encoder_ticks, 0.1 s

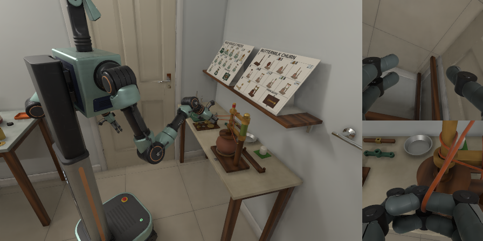R joints 4 17 118 -2 -72 119, 584 -354 249, 76 -24 -61, -35 -93 -7, 0, tips 0 -10 146, 12 -20 107, -12 -20 110. L joints -51 10 136 6 -63 -87, 242 248 61, 37 -4 -93, 9 100 -1, 54, tips 0 36 146, 12 -35 146, -12 -35 147. Torso joints 770. Base. Camera -237 -863 758, 63 61 -48, 71 -71 3
2094,2245,3389,2025,1223,3402,0,0,-10,146,12,-20,107,-12,-20,110,1471,2165,3596,2115,1331,1053,54,0,36,146,12,-35,146,-12,-35,147,770,0,0,2048

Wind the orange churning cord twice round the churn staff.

2163,2176,3373,2064,1069,3364,0,0,-6,144,12,-21,107,-12,-20,110,1471,2166,3596,2116,1331,1054,54,0,36,146,12,-35,146,-12,-35,147,770,0,0,2048
